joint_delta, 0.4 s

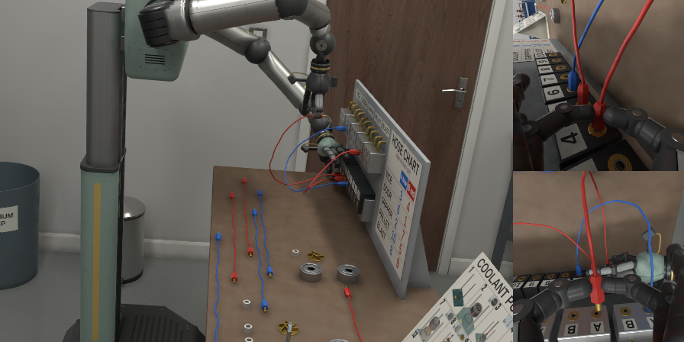R joints 109 18 -110 94 -70 16 76, 545 -50 283, 3 6 -100, -3 100 6, 7, tips 0 -15 128, 23 77 145, 0 10 130, -23 78 145. L joints 65 23 -108 58 -5 34 57, 642 -20 84, 15 -87 -47, -2 48 -88, 7, tips 0 14 129, 23 -78 145, 0 -10 131, -23 -87 141. Torso joints 890. Base. Camera 223 -2049 818, 7 94 -34, 99 -4 9

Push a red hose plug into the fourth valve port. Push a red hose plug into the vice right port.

R498497497490501503494493t500515491i500500500m500477481r500501500 L500483504457499519502493t500483489i500499500m500527478r500498499 B500500500
